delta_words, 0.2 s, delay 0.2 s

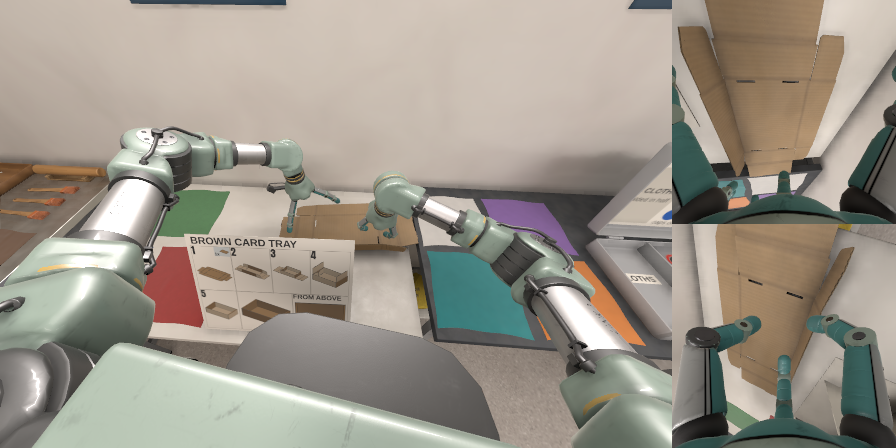R 133 560 460, 3 93 36, -30 36 -89, 59, tips 0 -38 146, 33 19 147, -32 19 146. L -102 574 554, 12 98 13, -55 -4 84, 142, tips 0 109 127, 95 -55 129, -95 -55 129. Base. Head 12 50. Camera 1505, 0 77 64, 100 0 0

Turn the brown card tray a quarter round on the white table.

R left 19 down 2 near 4 tipnear 5 cw 15 tipleft 7 open 1t500500500i501500500m500500500 L left 14 up 14 near 8 tipnear 7 ccw 15 tipright 7t500501500i500500500m500500500 B500500500 E500500
